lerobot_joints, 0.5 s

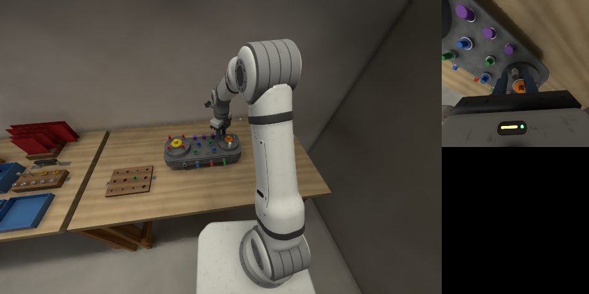R joints -12 30 103 0 48 -38, 577 115 149, 0 0 -100, 76 -64 0, 33. Torso joints 557. Base. Head -3 49. Camera 1 146 725, 65 -3 -76, -5 -100 0
{"j1.pos": -12.4, "j2.pos": 30.0, "j3.pos": 102.7, "j4.pos": 0.2, "j5.pos": 47.5, "j6.pos": -37.6, "grip.pos": 30, "t1.pos": 557.4, "forward.pos": 0.0, "left.pos": 0.0, "turn_left.pos": 0.0, "pan.pos": -2.9, "tilt.pos": 49.4}

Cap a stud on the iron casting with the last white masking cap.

{"j1.pos": -12.3, "j2.pos": 29.0, "j3.pos": 101.8, "j4.pos": 0.2, "j5.pos": 49.5, "j6.pos": -37.7, "grip.pos": 30, "t1.pos": 557.3, "forward.pos": 0.1, "left.pos": 0.0, "turn_left.pos": 0.0, "pan.pos": -2.9, "tilt.pos": 49.4}
